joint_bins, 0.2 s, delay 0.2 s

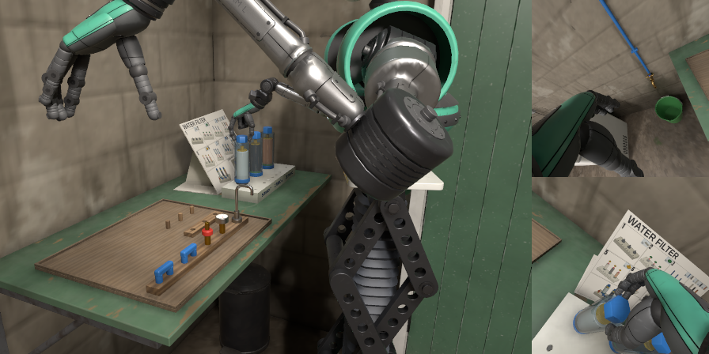R joints -16 43 37 106 44 -74 5, 376 -555 220, -1 0 -100, 94 -34 -1, 46, tips 15 16 124, 24 78 126, 6 78 125, -10 41 62, -22 39 56. L joints 21 70 16 112 72 -96 15, 417 426 462, 0 0 -100, -100 0 0, 96, tips 15 12 123, 21 -106 124, 4 -106 125, -13 -107 122, -28 -104 102. Torso joints 433. Base. Camera 174 944 542, 7 -95 -30, -100 -8 1

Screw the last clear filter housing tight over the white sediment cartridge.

146 148 112 90 177 107 43 115 128 130 128 128 125 128 128 125 128 128 128 128 128 128 128 128 128 128 128 128 128 128 255 128 128 128 128 128 128 128 128 128 128 128 128 128 128 128 128 128 128 128
